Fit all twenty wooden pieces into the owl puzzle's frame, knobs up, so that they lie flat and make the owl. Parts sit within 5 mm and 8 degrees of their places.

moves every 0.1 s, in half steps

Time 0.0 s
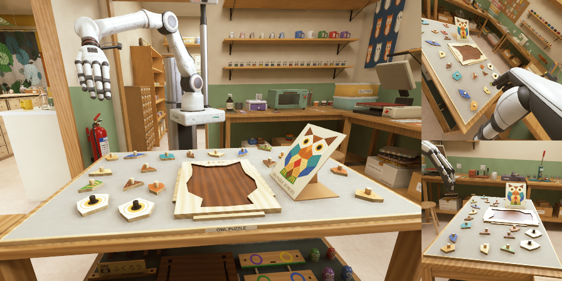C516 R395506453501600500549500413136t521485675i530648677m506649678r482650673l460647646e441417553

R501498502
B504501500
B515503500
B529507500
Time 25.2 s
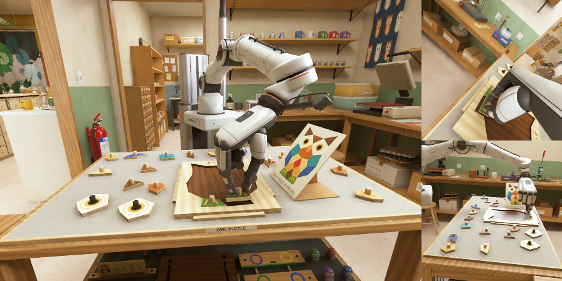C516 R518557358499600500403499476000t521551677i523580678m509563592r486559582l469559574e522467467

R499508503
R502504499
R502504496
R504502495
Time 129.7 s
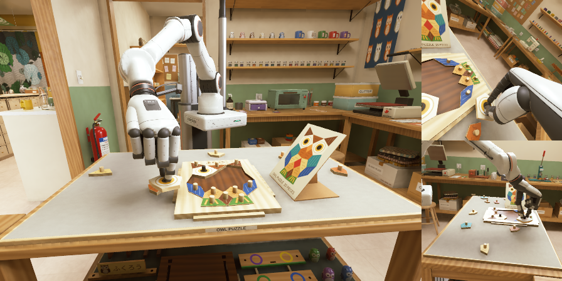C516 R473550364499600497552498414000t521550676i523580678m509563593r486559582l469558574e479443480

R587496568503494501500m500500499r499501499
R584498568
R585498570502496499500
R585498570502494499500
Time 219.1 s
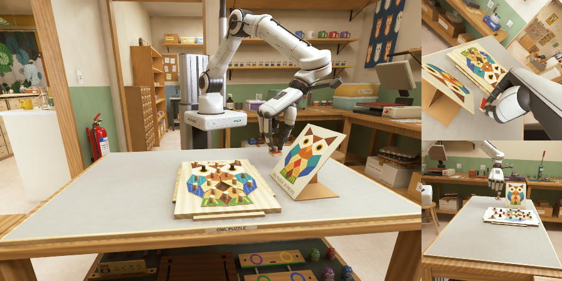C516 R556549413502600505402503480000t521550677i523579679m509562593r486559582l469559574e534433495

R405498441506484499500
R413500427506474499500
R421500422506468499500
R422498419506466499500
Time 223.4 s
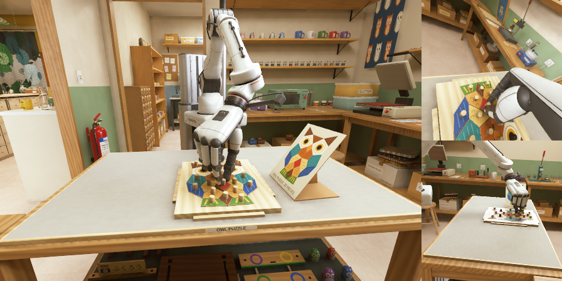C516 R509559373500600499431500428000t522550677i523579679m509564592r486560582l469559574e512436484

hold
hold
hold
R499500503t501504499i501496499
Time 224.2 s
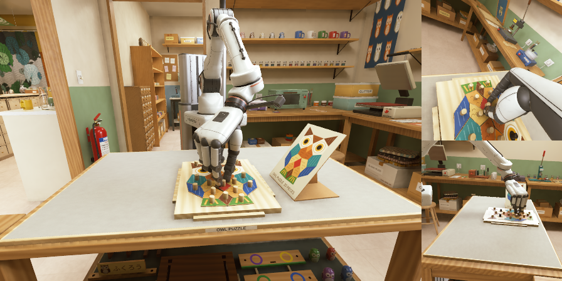C516 R509560374500600499431499428003t522548677i523581680m509564592r486560582l469559574e512436484

R498494501t500497500i499503500
R498482501t500493500i499510499m500500503r500498503l500499502
R499468503t500489499i499514499m500502505r500496505l500500505
R499448503t500486499i499516499m500498509r500498509l501498507
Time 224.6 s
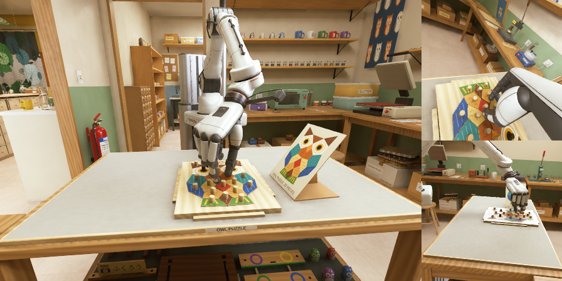C516 R509555374500600499431499428018t521539677i522592679m509565596r486557586l469558577e512434485

R499432506t500491500m500499506l500499504
R495412510t500497500m499500503r500501505l500500502
R491406520t500501500i500501500m499500503r500500503l500500502
R480422536
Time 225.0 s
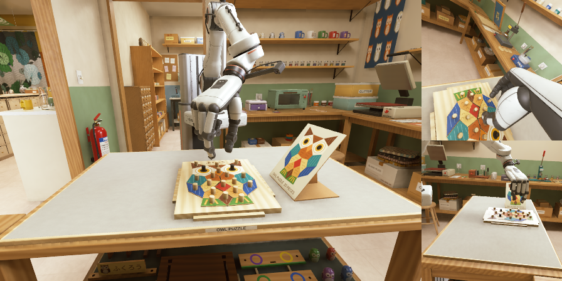C516 R508539376500600499431499428027t521533677i521600678m509563601r486557592l469557581e510427493

R470450551503500501500
R468478555m500500502l500499502
R472492550m500500502
R479500539m500499502l501499501
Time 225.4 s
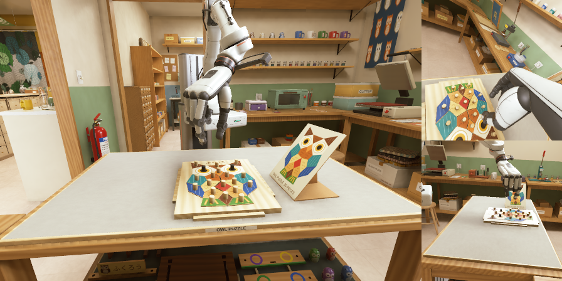C516 R501533387500600499431499428026t521534677i522600678m509562604r486557593l469556584e507419503

R486498527l501499501
R492500517m500500501
R495498508
hold
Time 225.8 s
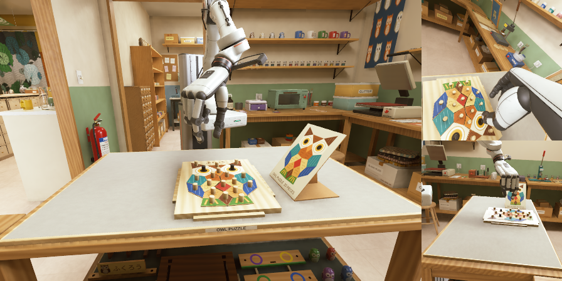C516 R500533390500600499431500428025t521534677i522600678m509562605r486557593l470555585e506418506

hold
hold
hold
hold
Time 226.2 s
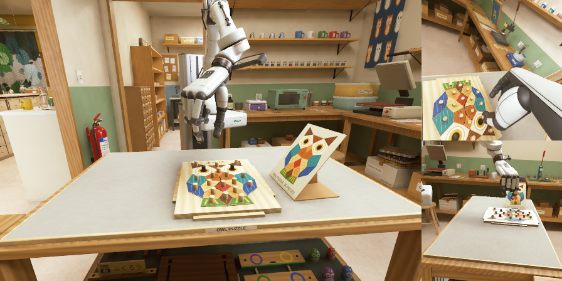C516 R500533390500600500431500428026t521534677i522600678m509562605r486557593l470555585e506418506

hold
hold
hold
hold
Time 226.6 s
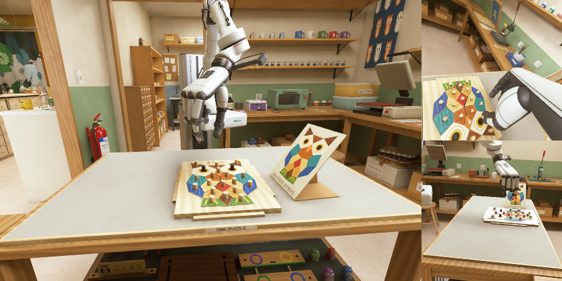C516 R500533390500600500431500428026t521534677i522600678m509562605r486557593l470555585e506418506

done
